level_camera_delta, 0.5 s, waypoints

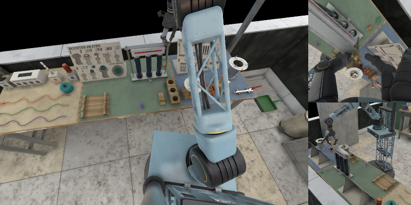R 104 577 817, -1 100 0, 67 1 74, 39, tips 0 -38 176, 30 123 159, 0 25 178, -30 125 157. Camera 1687, 0 88 47, 100 0 0

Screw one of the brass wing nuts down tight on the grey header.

R498501491500512500488t500508499i500502499m500493500r500500500
